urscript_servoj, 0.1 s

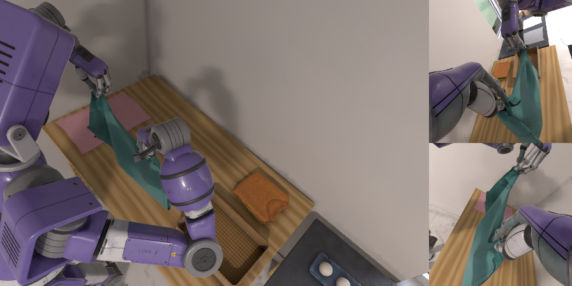R joints 76 48 -26 131 105 -97 1, 304 -118 1218, -1 0 -100, 21 98 0, 0, tips 18 48 121, 26 59 126, 5 55 126, -12 49 122. L joints 94 53 -30 130 108 -99 23, 302 134 1288, 0 0 -100, -54 84 0, 0, tips 13 -47 121, 24 -54 125, 3 -58 126, -12 -49 121. Torso joints 512. Base. Camera 43 -526 1888, 52 37 -77, 70 -70 13
servoj([1.3282, 0.8390, -0.4485, 2.2926, 1.8397, -1.6913, 0.0162]) # right
rq_move(255) # right
set_thumb([0.018, 0.048, 0.121]) # right
set_index([0.026, 0.059, 0.126]) # right
set_middle([0.005, 0.055, 0.126]) # right
set_ring([-0.012, 0.049, 0.122]) # right
servoj([1.6430, 0.9187, -0.5177, 2.2729, 1.8778, -1.7220, 0.3965]) # left
rq_move(255) # left
set_thumb([0.013, -0.047, 0.121]) # left
set_index([0.024, -0.054, 0.125]) # left
set_middle([0.003, -0.058, 0.126]) # left
set_ring([-0.012, -0.049, 0.121]) # left
set_torso([0.512])
set_base([0.000, 0.000, 0.0000])

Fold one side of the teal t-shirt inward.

set_thumb([0.020, 0.073, 0.107]) # right
set_index([0.020, 0.037, 0.116]) # right
set_middle([0.005, 0.044, 0.120]) # right
set_thumb([0.020, -0.073, 0.106]) # left
set_index([0.019, -0.035, 0.116]) # left
set_middle([0.005, -0.044, 0.120]) # left
